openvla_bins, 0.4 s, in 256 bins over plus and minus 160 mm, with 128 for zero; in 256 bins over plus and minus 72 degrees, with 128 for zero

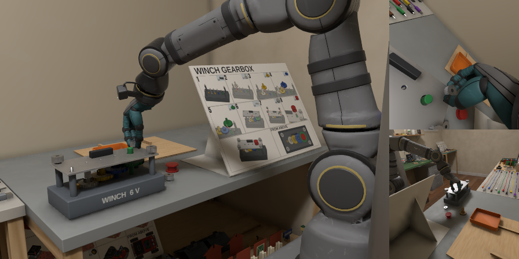R -135 29 801, 1 98 19, -54 -15 83, 14, tips 12 27 104, 21 54 105, 5 53 105. Base. Camera 290, -1 -98 -20

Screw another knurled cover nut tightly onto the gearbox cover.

128 128 129 129 208 144 0 128 128 128 128 128 128 128 128 128 128 128 128
